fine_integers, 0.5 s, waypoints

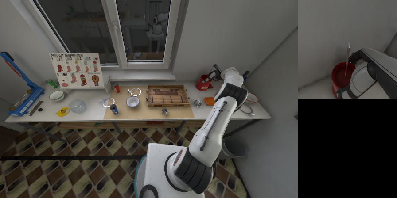R 882 -344 904, 31 39 -87, 78 -62 0, 104, tips 21 4 177, 34 129 178, 9 129 178, -14 58 82, -30 58 75. Base. Camera 18 163 1589, 61 7 -79, 11 -99 0
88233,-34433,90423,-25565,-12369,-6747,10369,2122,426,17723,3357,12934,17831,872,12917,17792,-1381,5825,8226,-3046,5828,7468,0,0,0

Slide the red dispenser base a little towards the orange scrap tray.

87720,-33859,91224,-25958,-11701,-6905,8890,2167,2825,17725,3260,11644,17905,869,11420,17686,-1434,5981,7953,-3044,5895,7216,-1,1,0
